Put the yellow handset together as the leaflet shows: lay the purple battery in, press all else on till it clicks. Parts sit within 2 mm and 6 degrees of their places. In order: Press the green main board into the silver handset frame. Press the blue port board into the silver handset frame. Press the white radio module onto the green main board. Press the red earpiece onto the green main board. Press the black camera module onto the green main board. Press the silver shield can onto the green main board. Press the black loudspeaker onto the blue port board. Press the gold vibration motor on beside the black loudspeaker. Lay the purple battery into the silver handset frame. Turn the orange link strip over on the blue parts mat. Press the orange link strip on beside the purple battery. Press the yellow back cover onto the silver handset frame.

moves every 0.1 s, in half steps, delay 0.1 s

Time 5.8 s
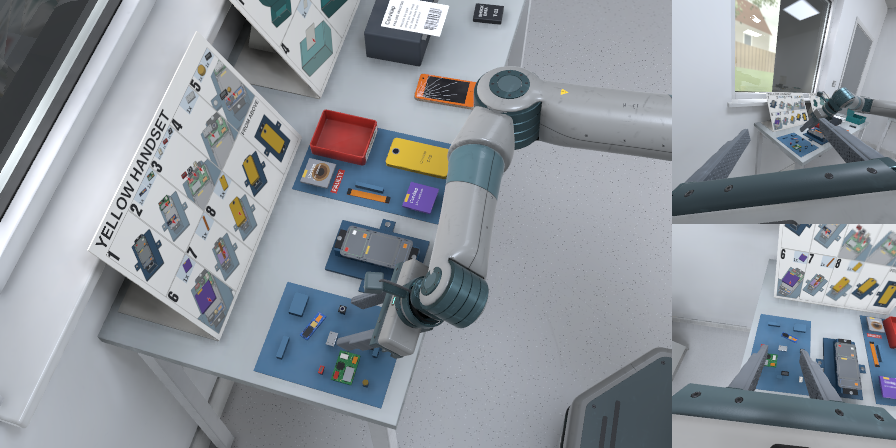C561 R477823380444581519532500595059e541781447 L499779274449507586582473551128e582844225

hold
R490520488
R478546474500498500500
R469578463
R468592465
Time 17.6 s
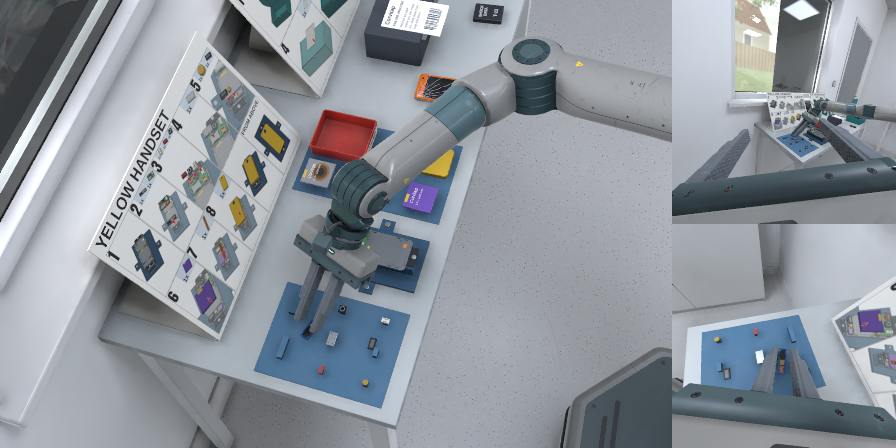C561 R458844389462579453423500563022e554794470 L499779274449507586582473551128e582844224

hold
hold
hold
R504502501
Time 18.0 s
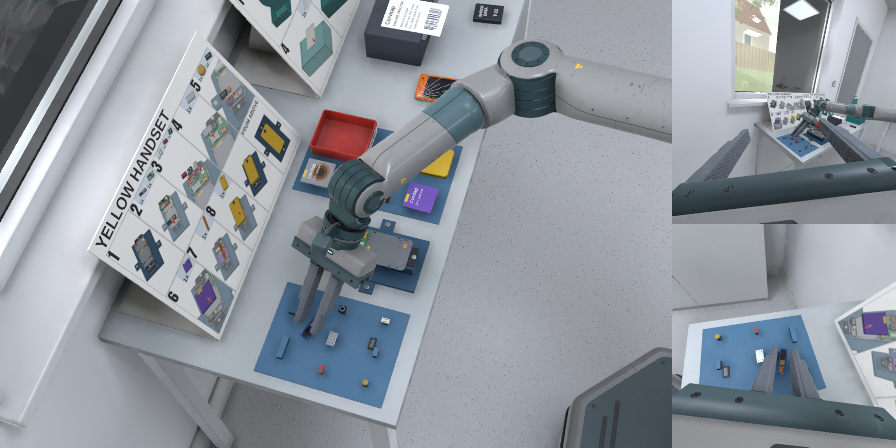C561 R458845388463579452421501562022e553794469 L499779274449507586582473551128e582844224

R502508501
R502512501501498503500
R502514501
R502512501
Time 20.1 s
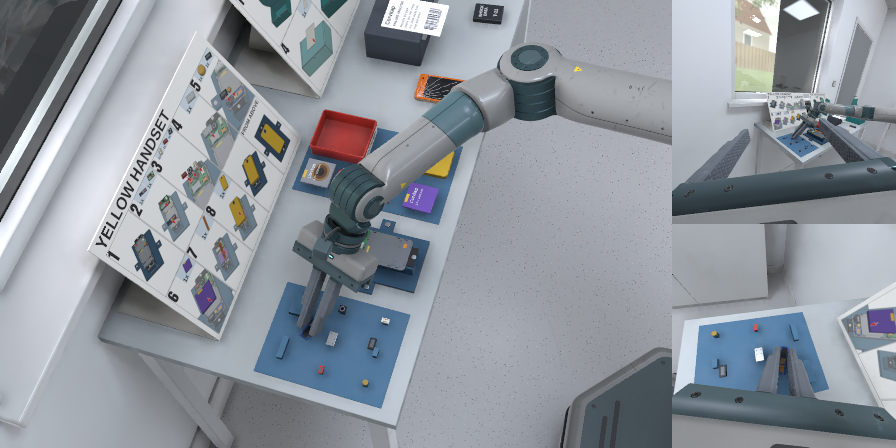C561 R458847388462579452421500561014e553795469 L499779274449507586582473551128e582844224

R507464503500498500500
R512454507500494500500
R525448518500488500500
R546446532498484499500
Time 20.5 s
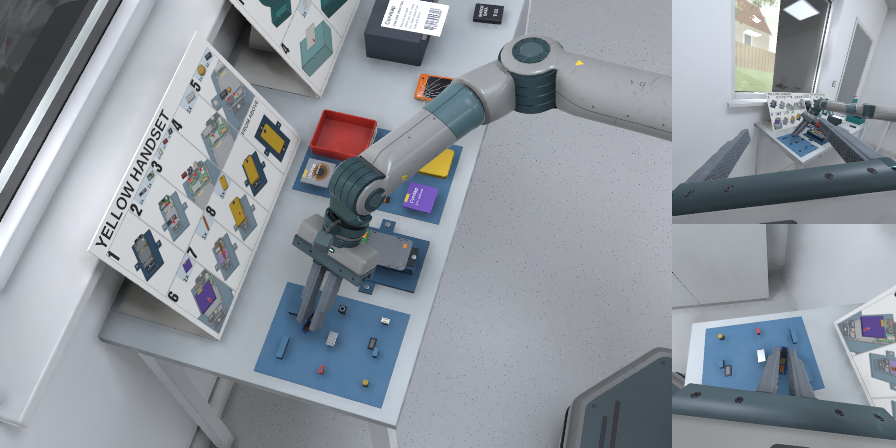C561 R459842389463579451420500560014e553792470 L499779274449507586582473551128e582844224

R567452549498482499500
R584462559498482499500
R595470566500480500500
R600480570501480498500
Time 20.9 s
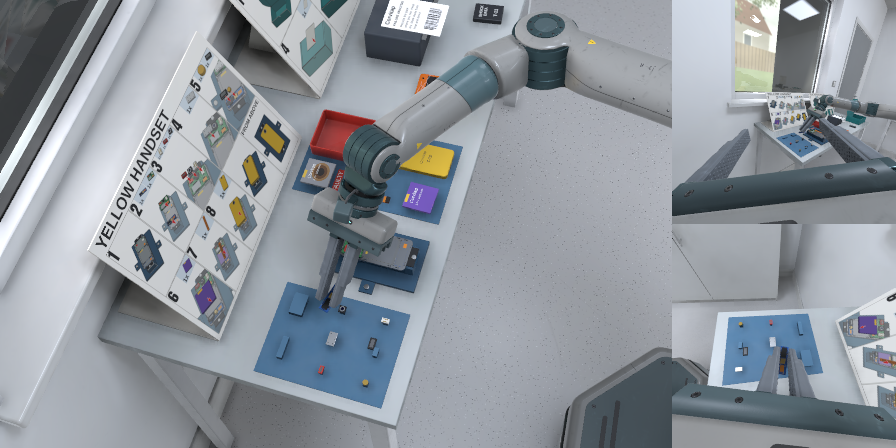C561 R469835396467579448415499552014e559789479 L499779274449507586582473551128e582844224

R602490570499480497500
R602498570499480497500
R595506566499480497500
R584514559501480498500
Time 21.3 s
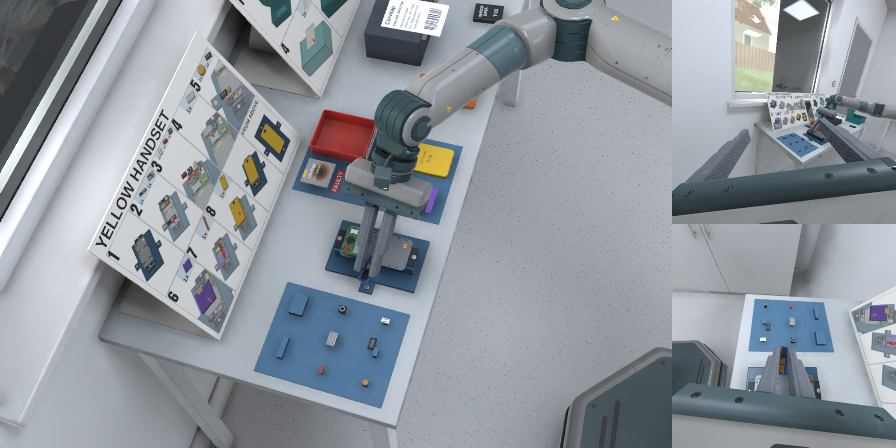C561 R485833408474579445410500543014e571790492 L499779274449507586582473551128e582844224

R566518546500482500500
R549522533500486500500
R531520520498490499500
R517516511
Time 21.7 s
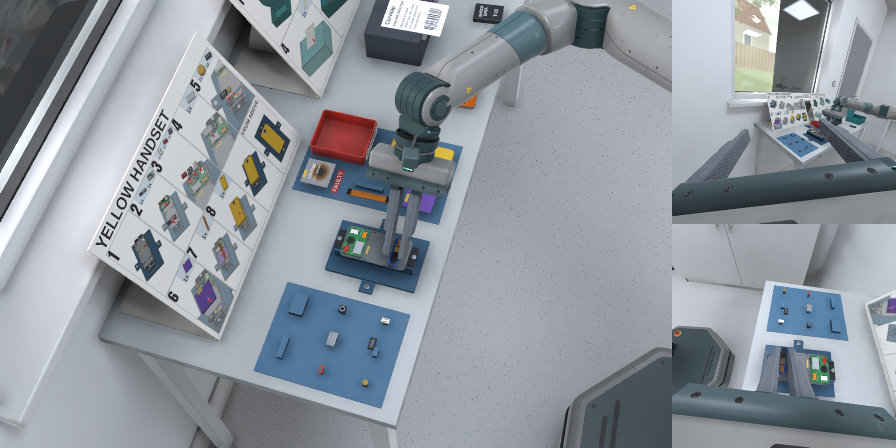C561 R496836415479579442406500533014e581792500 L500779274449507586582473551128e582844224

R509510505501496498500
hold
hold
hold
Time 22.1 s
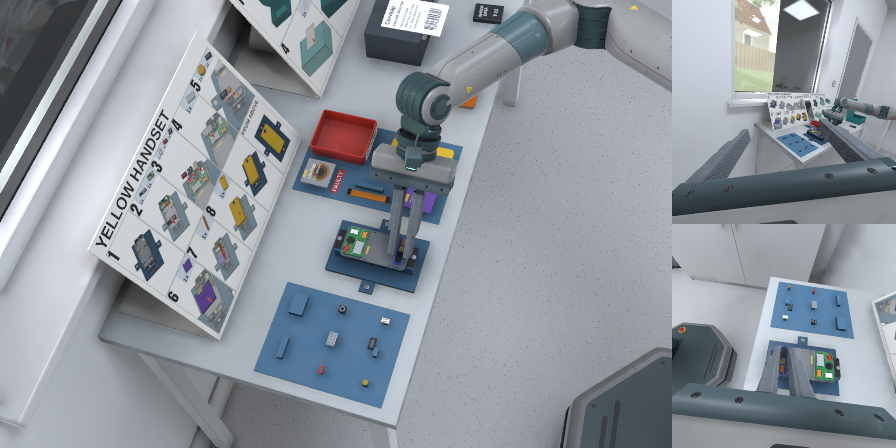C561 R497838416481579442405500532014e581793500 L499779274449507586582473551128e582844224

R502500501499500502500
R502502501
R502506501
R502506501
R502508501
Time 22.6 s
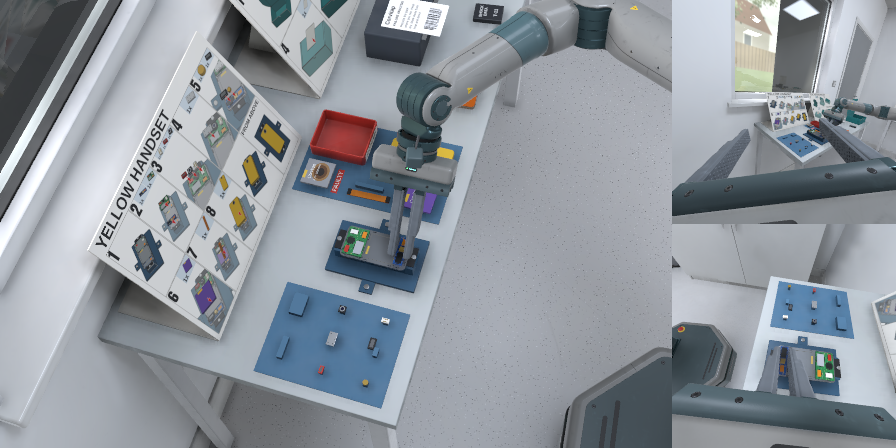C561 R497839416481579442405500532014e582793500 L499779274449507586582473551128e582844224

R502508501
R502510501
R502512501
R502516501
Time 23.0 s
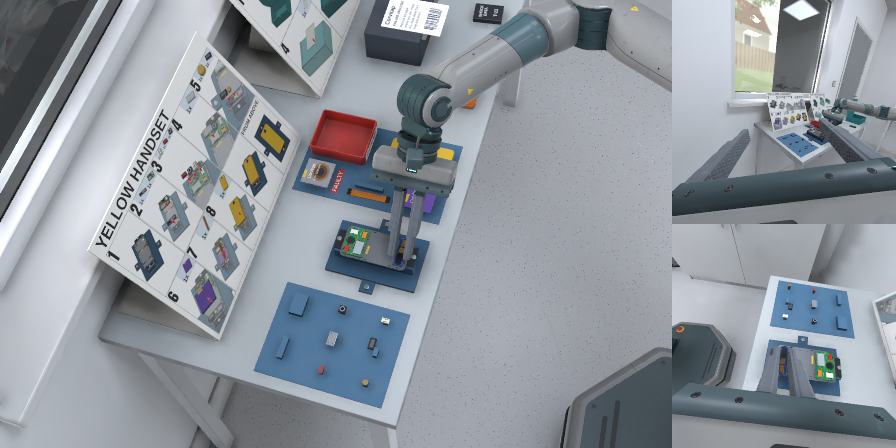C561 R497839416480579442405500532014e582794500 L500779274449507586582473551128e582844224

R502520501
R502524501
R502526501
hold
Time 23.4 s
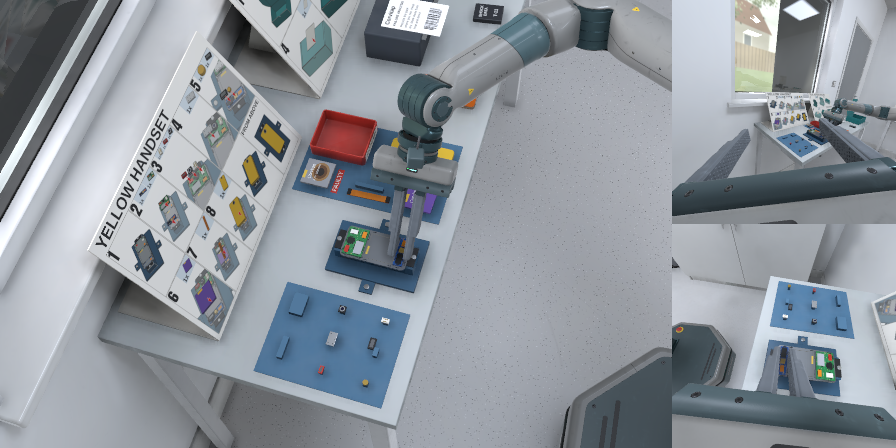C561 R497839416480578441405499532014e582794500 L500779274449507586582473551128e582844225

hold
R502520501
R502512501
R502506501
R502502501
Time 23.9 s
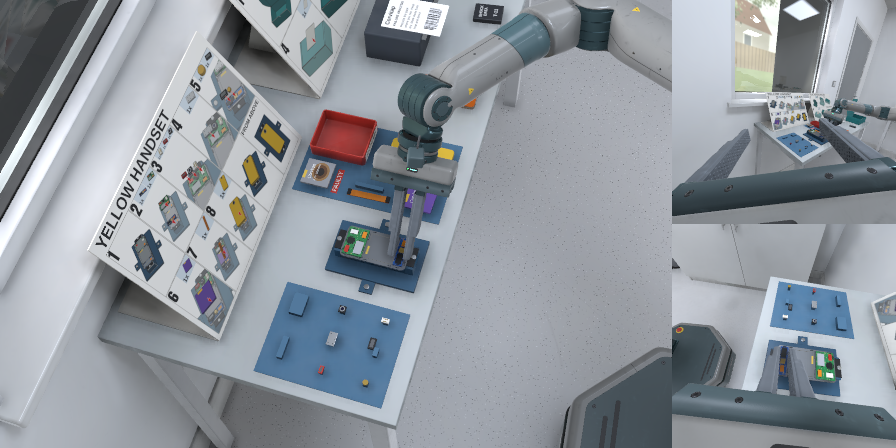C561 R497839416480578441405500532014e582794501 L500779274449507586582473551128e582844225

Re496492499
hold
hold
hold
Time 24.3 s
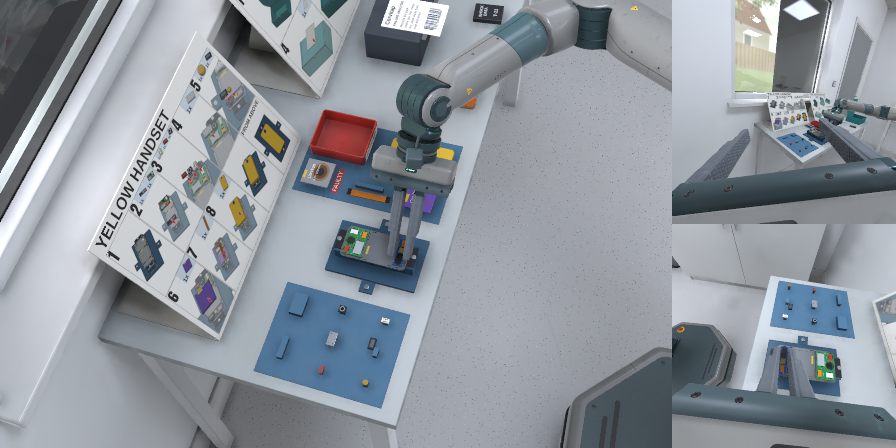C561 R497839416480579442405500532014e582793500 L499779274449507586582473551128e582844224

hold
R504498500
R504496501
R504494501
R502492501
hold
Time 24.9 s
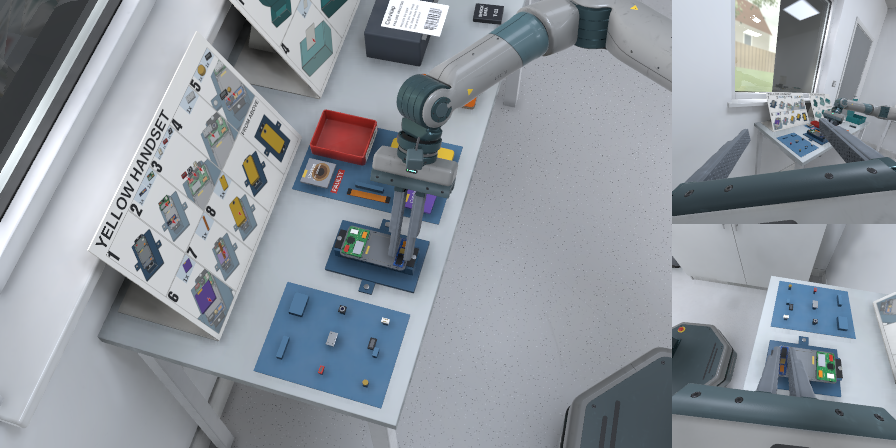C561 R497839416481579442405500532014e582793501 L499779274449507586582473551128e582844225

hold
hold
R503498499500498500500
R505498498
R505500498
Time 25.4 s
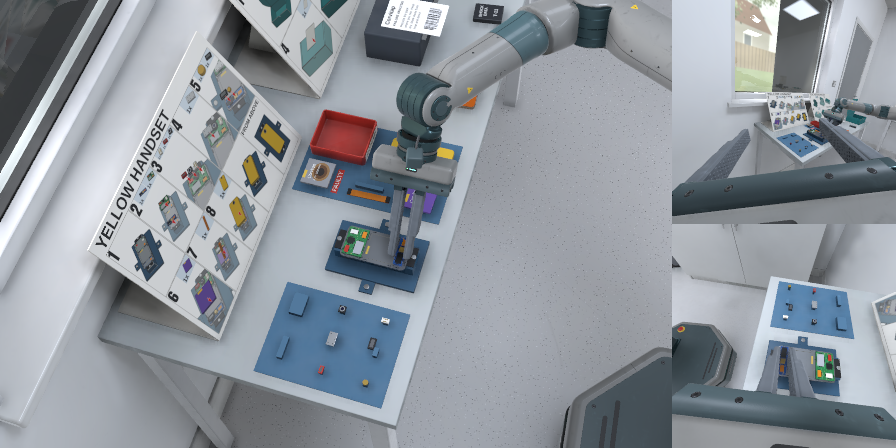C561 R497838416481579442405500531014e582793500 L499779274449507586582473551128e582844225

hold
R502502501
R502502501
R502504501
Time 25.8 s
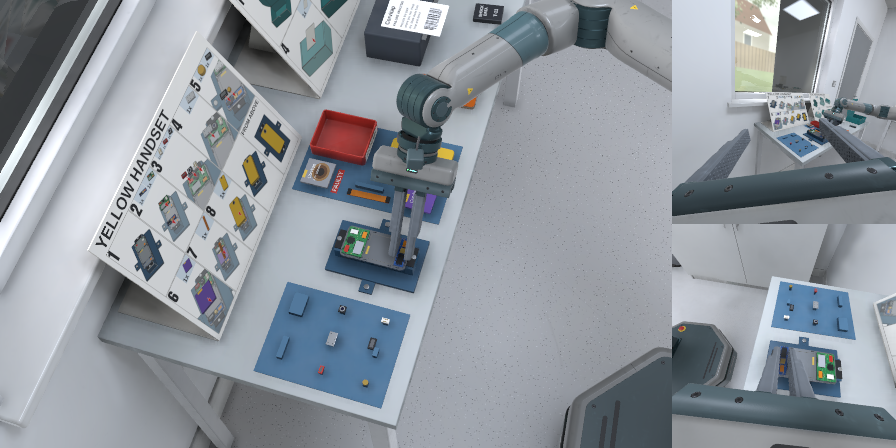C561 R497839415481579442405500531014e582793500 L499779274449507586582473551128e582844225

R502504501
R502506501
R502506501
R502508501
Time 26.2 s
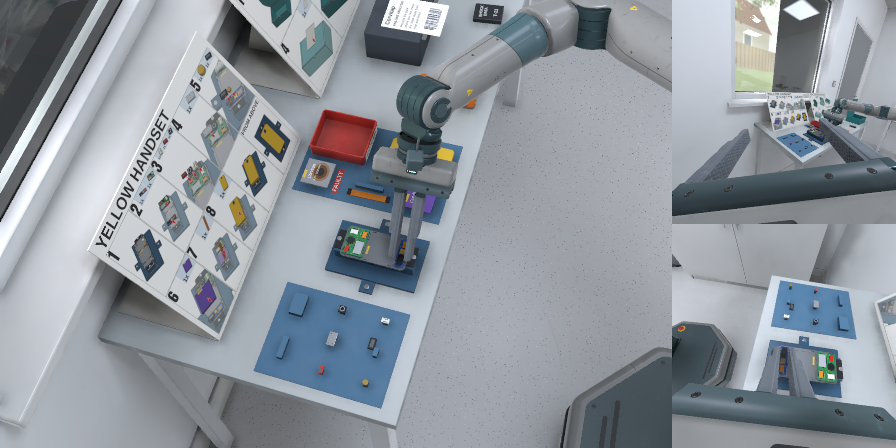C561 R497839415481579442405500531014e582793500 L500779274449507586582473551128e582844225

R502512501
R502514501
R502518501
R502522501
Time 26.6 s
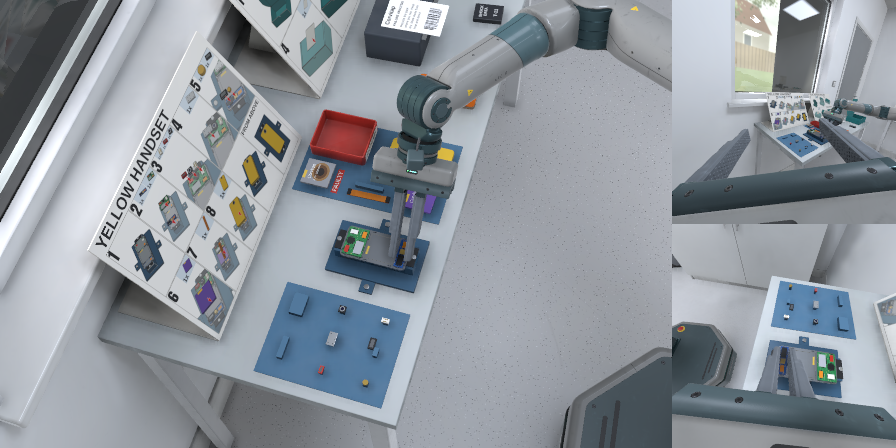C561 R497840415481579441405500531014e582794500 L500779274449507586582473551128e582844225

R504524501
hold
hold
R502516501
R502510501
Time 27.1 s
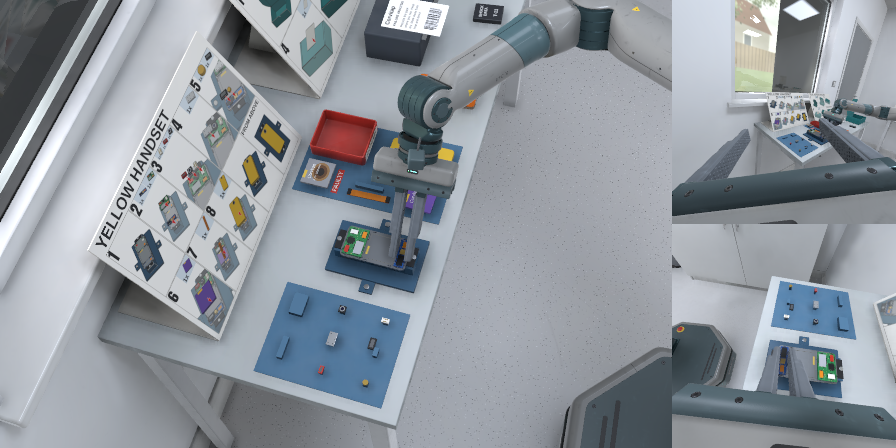C561 R497840415480578441405499531014e582794500 L500779274449507586582473551128e582844225

R502504501
R502498501503500499510
R502496501503500499506
R503492499
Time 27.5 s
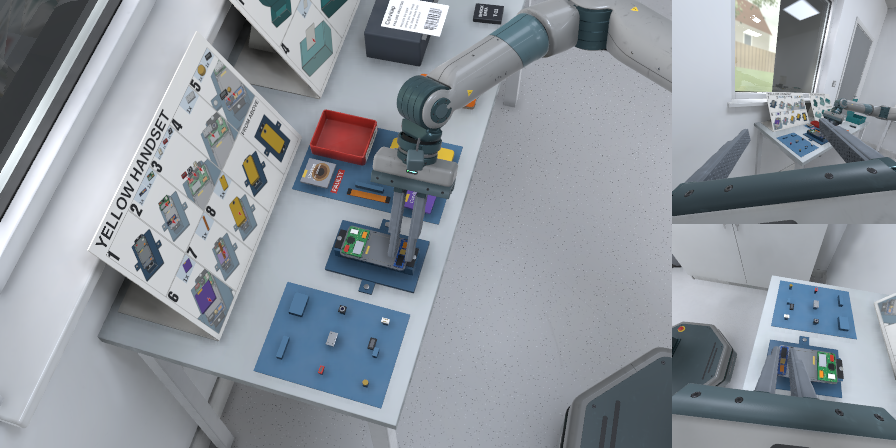C561 R497840416481579441405500531025e582794500 L499779274449507586582473551128e582844225

R503488499
R504486501
R502488501
hold
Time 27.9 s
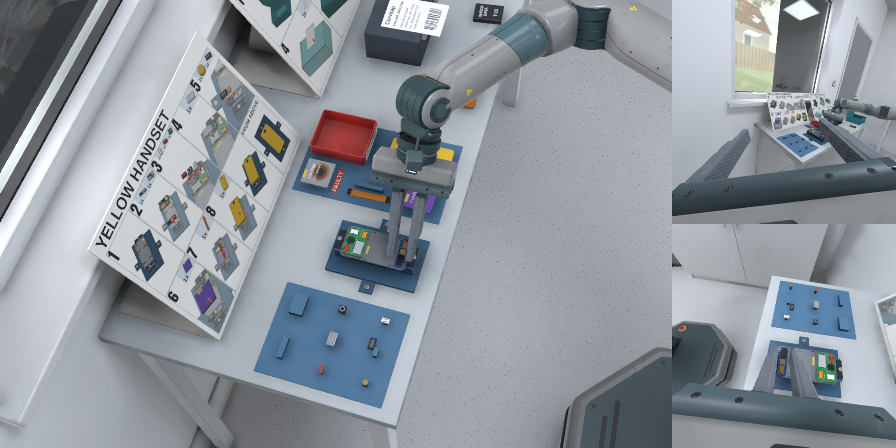C561 R497838415481579442405500531020e581793500 L499779274449507586582473551128e582844225

R502496501
hold
hold
R497488480
R488480453503502499500
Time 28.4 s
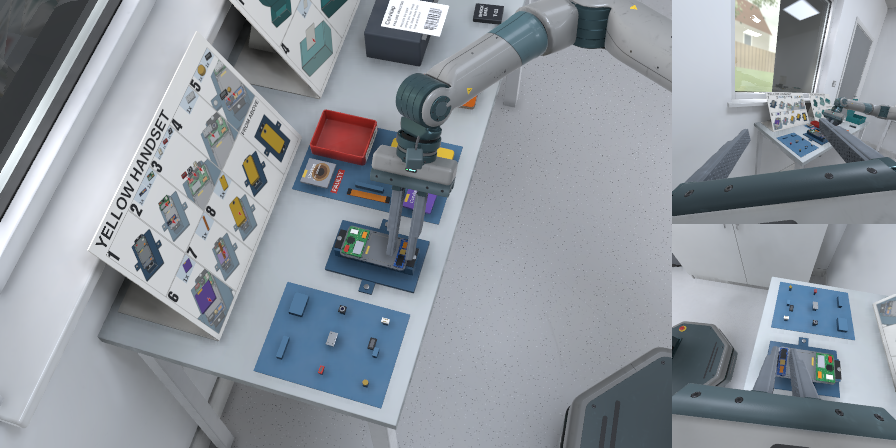C561 R497838415481579442405500531020e581792500 L499779274449507586582473551128e582844225

R476480416
R469490390505500498500
R467506383507500498500
R472518393e427496428
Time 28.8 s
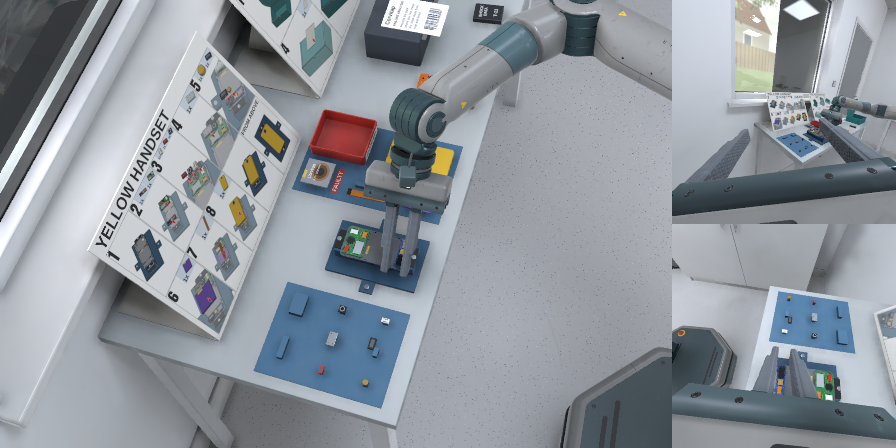C561 R493836402482581444405501531020e570791491 L499779274449507586582473551128e582844225

R479530419506502500500
R485532448
R493526472
R498520489
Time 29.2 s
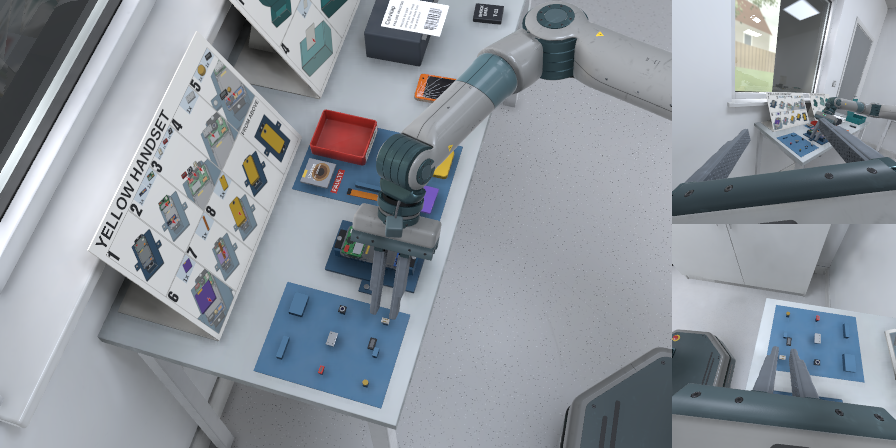C561 R489840389482582446405500532020e563791484 L499779274449507586582473551128e582844224

R501510496500500500500
hold
hold
hold
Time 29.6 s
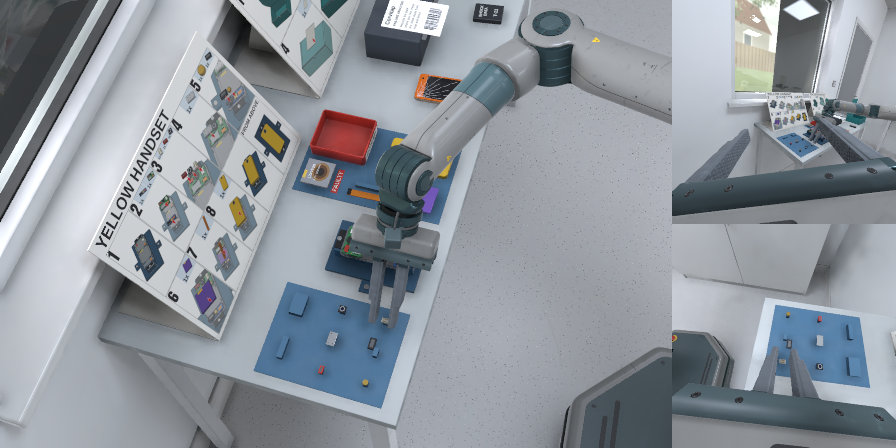C561 R489842388482583447405500532020e562792482 L499779274449507586582473551128e582844224

R504502501
R503508503
R503512503
R501514503
R502512501
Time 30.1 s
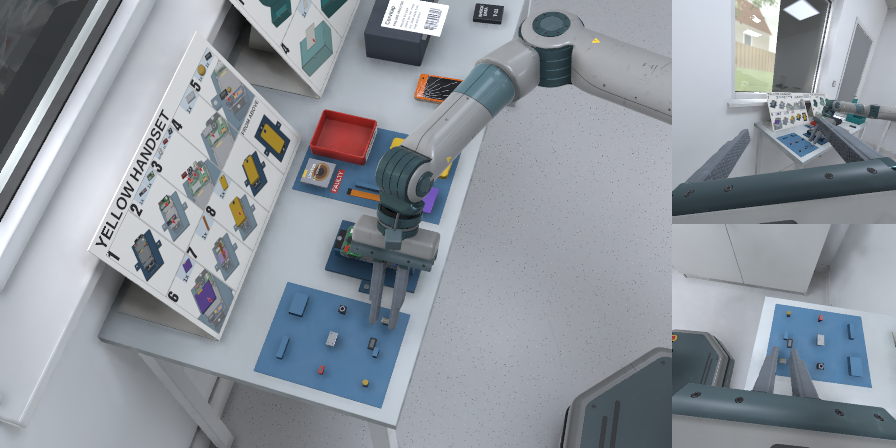C561 R489844388482583447405500532020e563793482 L499779274449507586582473551128e582844224

R502510501
hold
hold
hold
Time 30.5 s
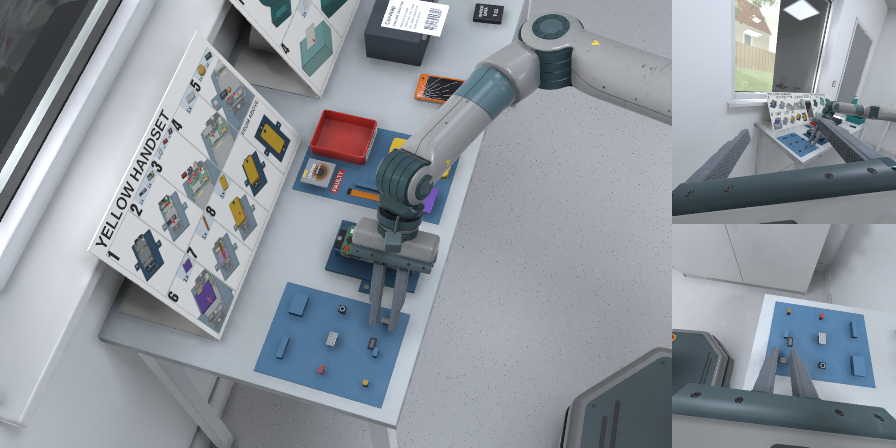C561 R489846388482583447405500532020e563794482 L499779274449507586582473551128e582844224

hold
R502498501500500500492
hold
hold
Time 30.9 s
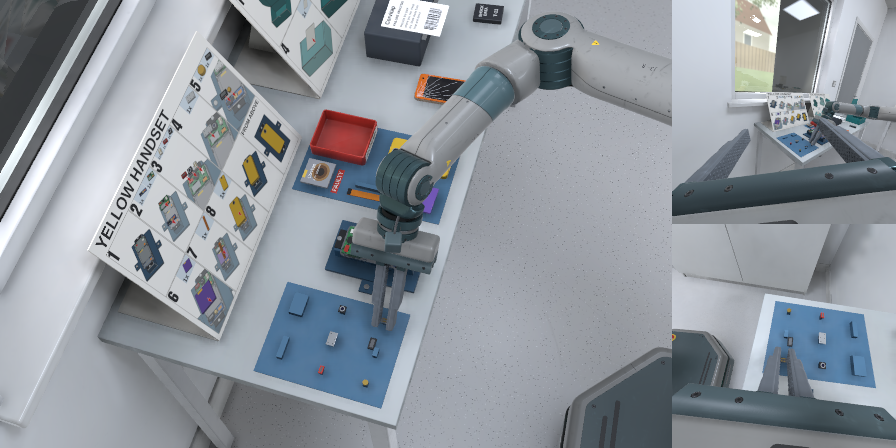C561 R489846388482583447405500532013e563794482 L499779274449507586582473551128e582844224

hold
R504498501500500500497
R504498501500500500505
R502494501500500500490
R502490501
R500478504
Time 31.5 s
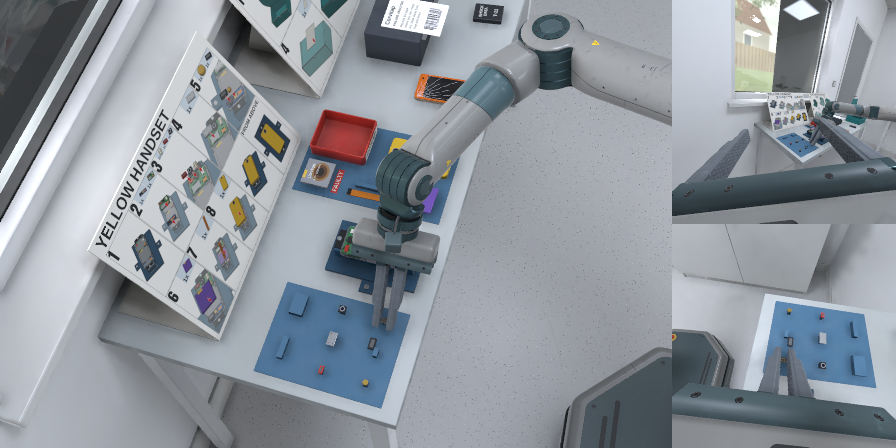C561 R489846388483583447405500532011e563794482 L499779274449507586582473551128e582844224

R500464513
R493452531
R485446556
R477450583
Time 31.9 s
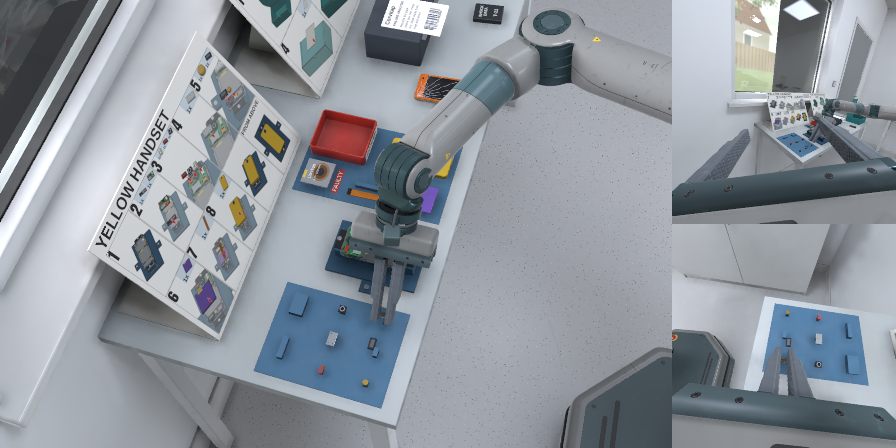C561 R489841389482583447405500532011e563792483 L499779274449507586582473551128e582844224

R471460605
R467474616
R465486621
R467496616
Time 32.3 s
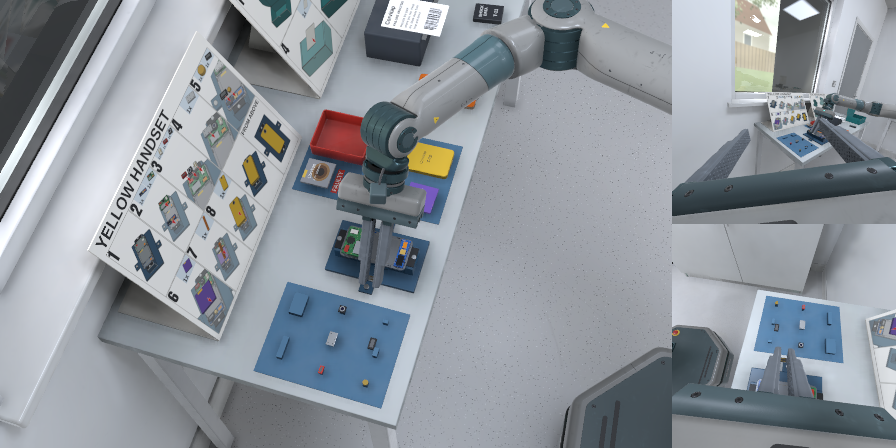C561 R484834404483583447405501532011e566788488 L499779274449507586582473551128e582844224

R472504603
R478512581
R484516560
R492518538
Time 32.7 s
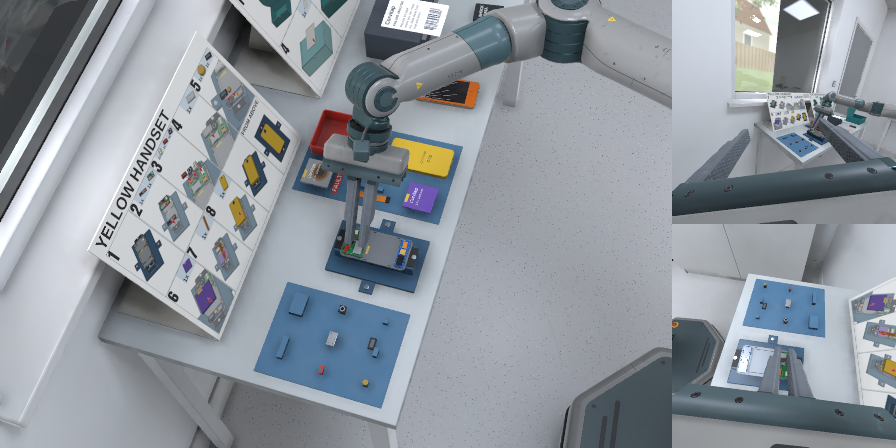C561 R478835423483583446405501531011e569788491 L499779274449507586582473551128e582844224

R497514520
R501510509
hold
hold
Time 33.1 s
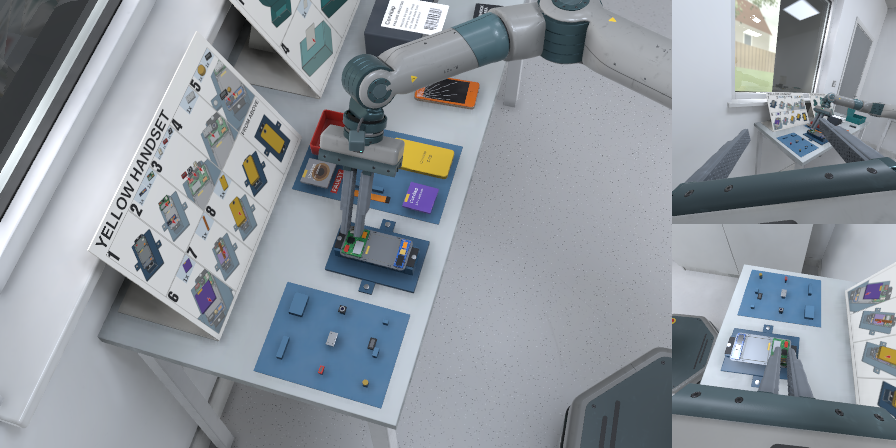C561 R477837427483583447405500532011e569789491 L499779274449507586582473551128e582844224

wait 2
R502500501
hold
R502504501
R502506501
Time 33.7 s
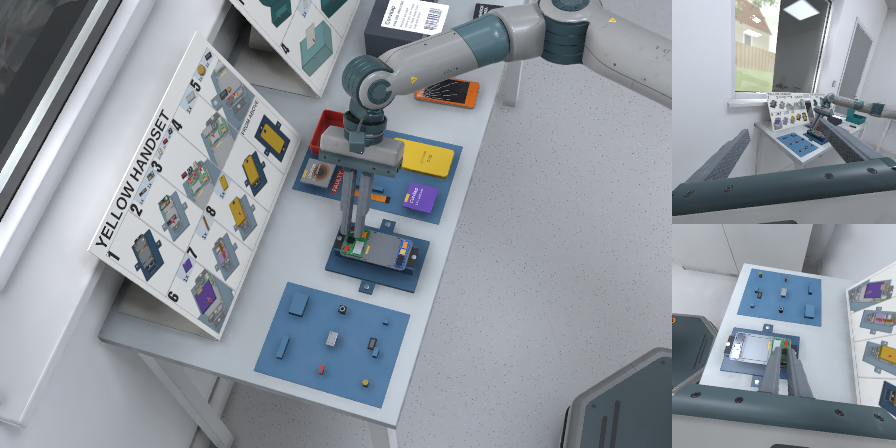C561 R477838427483583447405500532011e569789491 L499779274449507586582473551128e582844224

R502508501
R502508501
R502508501
R502512501
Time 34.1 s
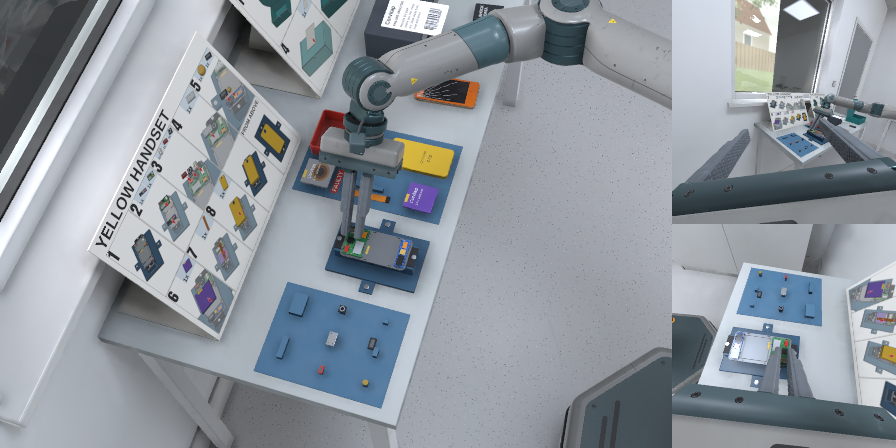C561 R477839427482583447405500532011e569790491 L500779274449507586582473551128e582844224

R502516501
R502518501
R502522501
R502524501
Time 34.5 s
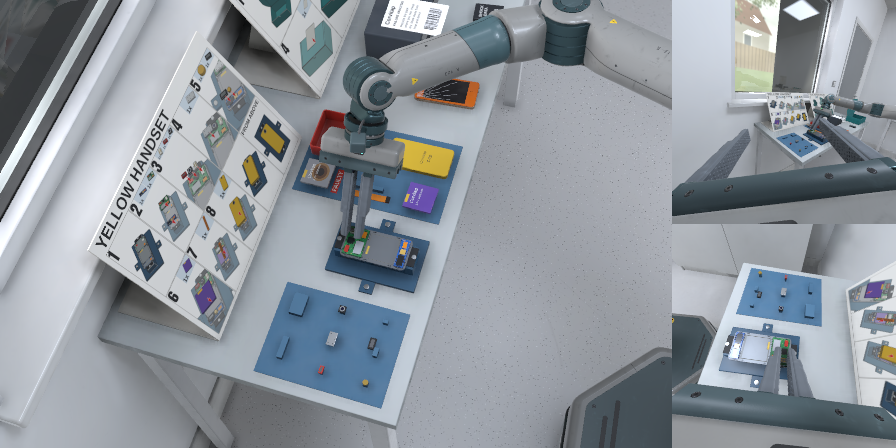C561 R477839427482582446405500532011e569790491 L500779274449507586582473551128e582844225

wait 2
R502516501
R502510501
R502502501
R502498501502500501510
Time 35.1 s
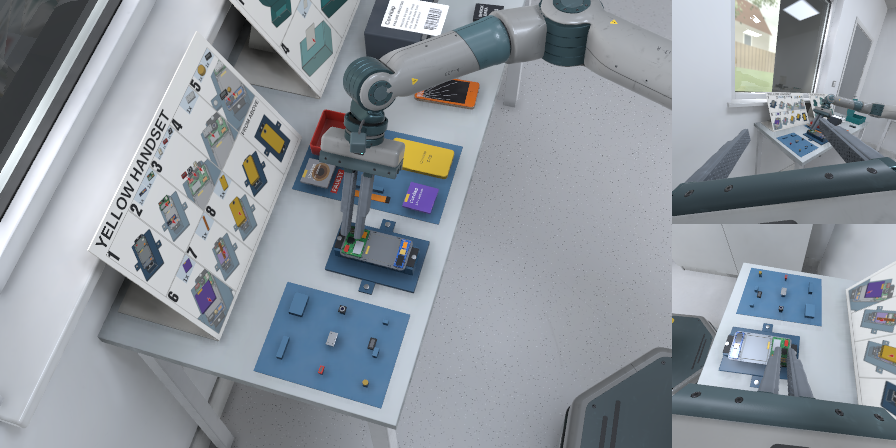C561 R477839427482582446405500532011e569790490 L500779274449507586582473551128e582844225

R502496501502500501506
hold
hold
R504494501
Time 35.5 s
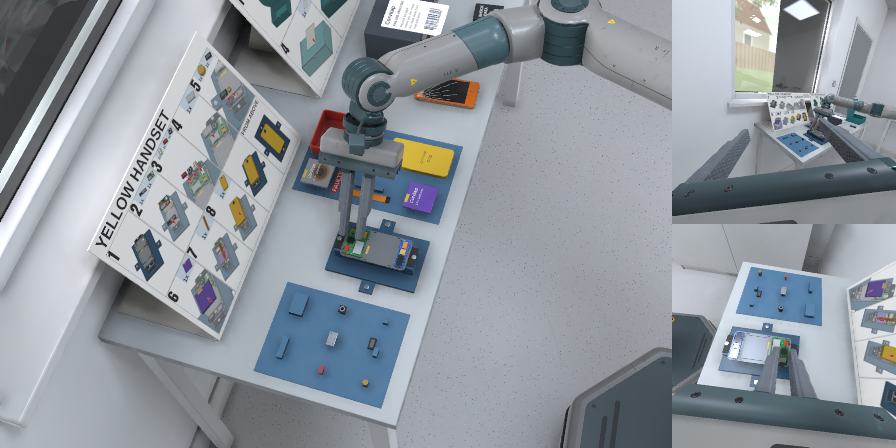C561 R477839427482583447405500532017e569790491 L499779274449507586582473551128e582844224

R504492501
R502488501
R502488501
hold
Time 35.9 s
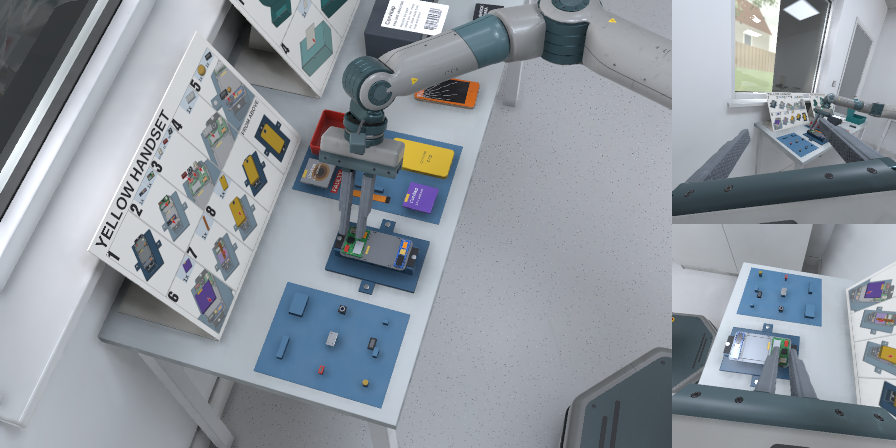C561 R477838427482583447405500532017e569790491 L499779274449507586582473551128e582844224

hold
hold
R498486489497500501496
R494472470
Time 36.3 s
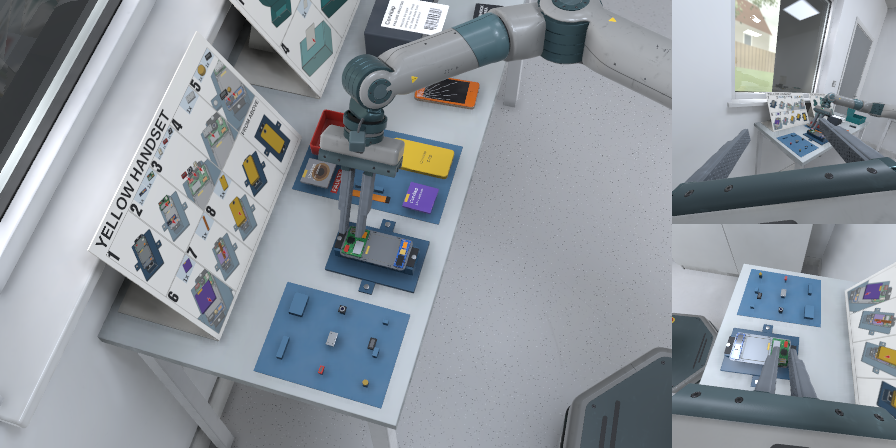C561 R477837427482583447405500532017e569789491 L499779274449507586582473551128e582844224

R488466442
R483470419497500501500
R478478400
R474484388497500501500
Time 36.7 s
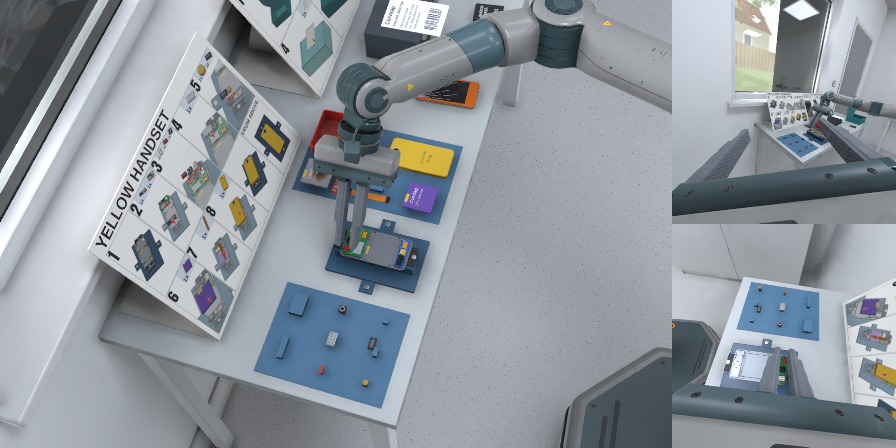C561 R474832415482582446405500532013e564787485 L499779274449507586582473551128e582844224

R472490381497500501500e446492433
R473496379497500501500
R473502379497500503500
R473508379495500502500
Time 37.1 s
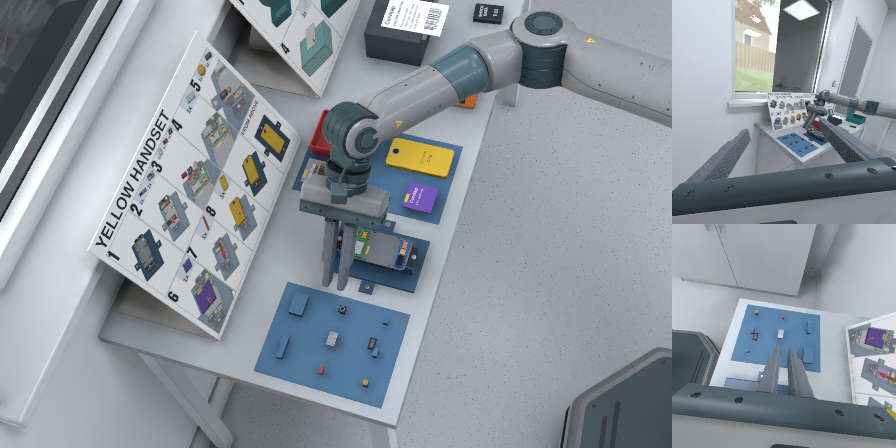C561 R469831395482581445405500531013e555786474 L499779274449507586582473551128e582844225

R473516379
R473524383
R478532398497500501500
R482536416
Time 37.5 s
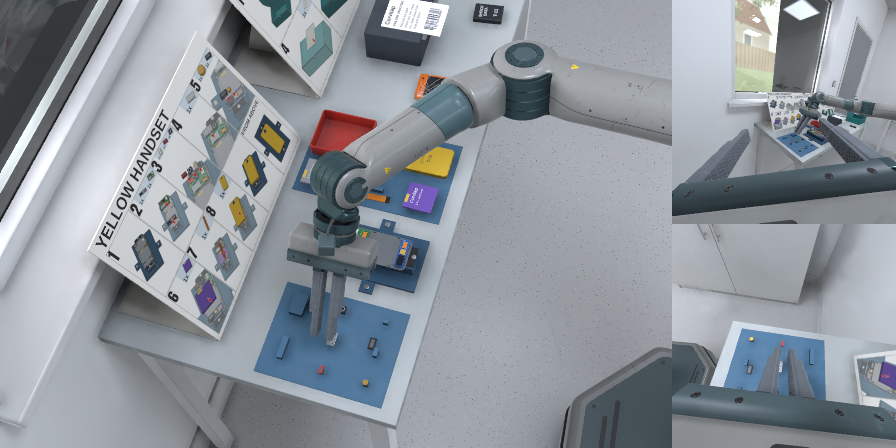C561 R464835375482580443405500531013e548788461 L499779274449507586582473551128e582844225

R489536445497502503500
R493532467
R499524485
R500516494497500501500
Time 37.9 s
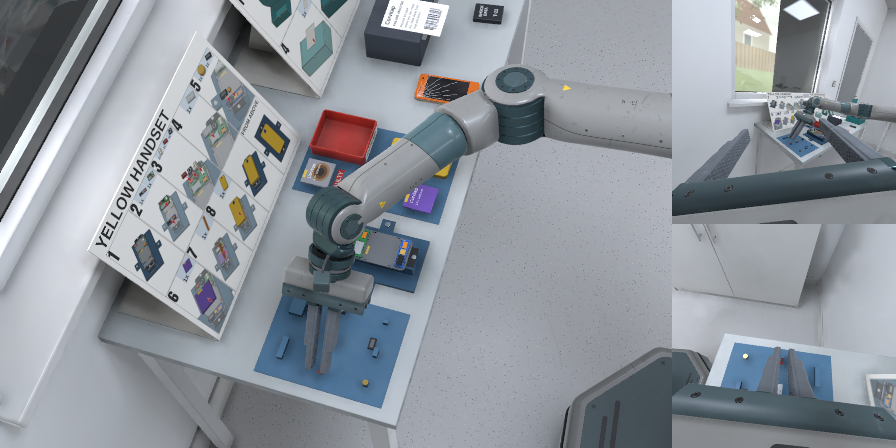C561 R462841368481579442405500532013e546792455 L499779274449507586582473551128e582844225

hold
R502502501
hold
hold
R503502503
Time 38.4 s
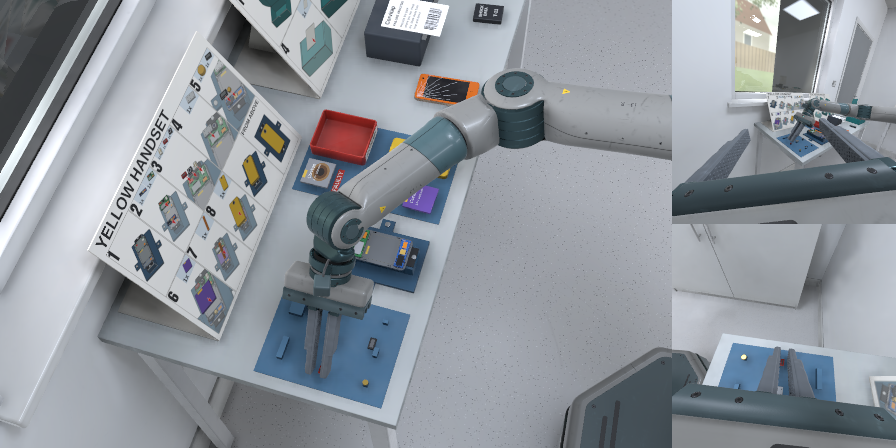C561 R462842367481579442405500532013e546793455 L499779274449507586582473551128e582844225

R503508503
R503512503
R503512503
R503510503
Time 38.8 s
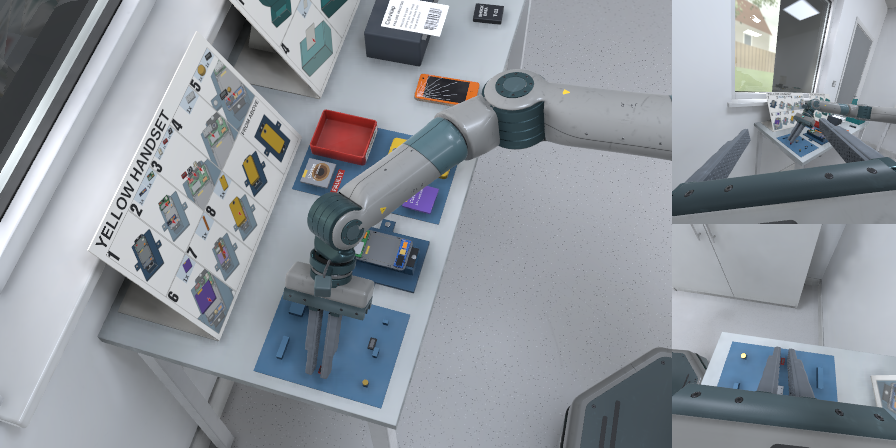C561 R462844368481579442405500532013e546794455 L499779274449507586582473551128e582844225

R504508501
R502506501
R502502501
hold
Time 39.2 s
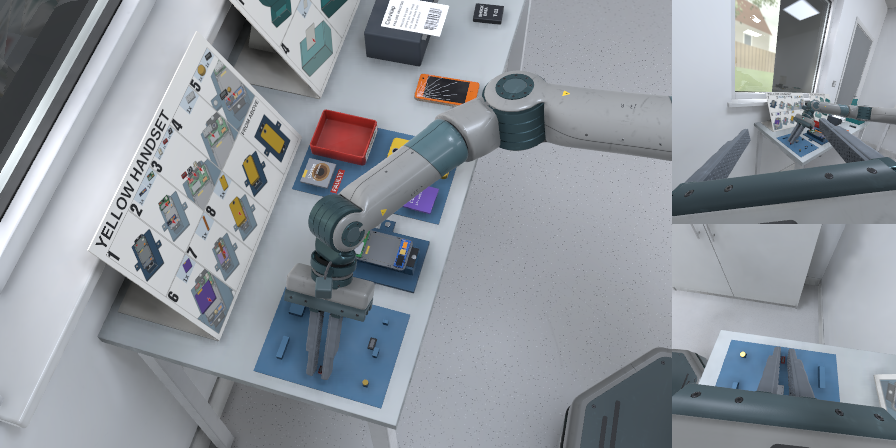C561 R463846368481579442405500532013e546795455 L499779274449507586582473551128e582844225

hold
R502496501502500501495
hold
hold
R504498501500500500500
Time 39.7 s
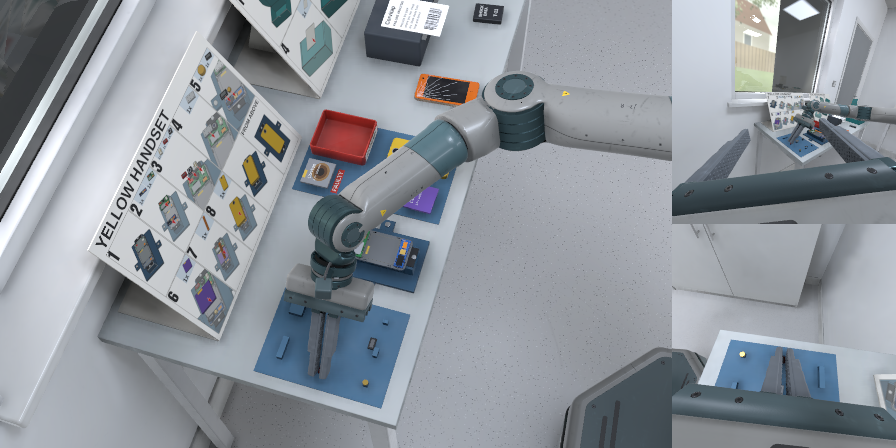C561 R462845368481579442405500532007e546794455 L499779274449507586582473551128e582844225

R504498501500500500493
hold
hold
R502494501
R503486503
